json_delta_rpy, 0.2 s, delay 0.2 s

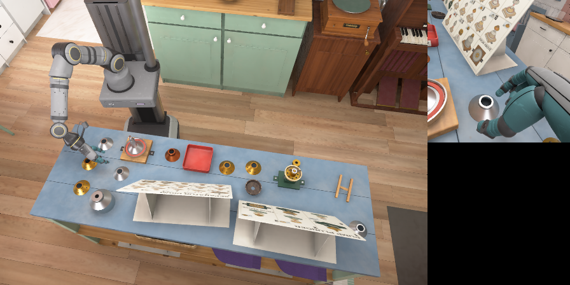R 522 13 106, -24 41 -88, 87 50 0, 30, tips 13 10 105, 13 69 106, 5 37 62. Base. Camera 1094 510 1203, -51 0 -86, 1 100 -1

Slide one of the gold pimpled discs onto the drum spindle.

{"arm": {"position": {"x": 18.4, "y": -31.5, "z": -8.7}, "rotation": {"roll": 0.2, "pitch": 0.1, "yaw": -8.2}}}
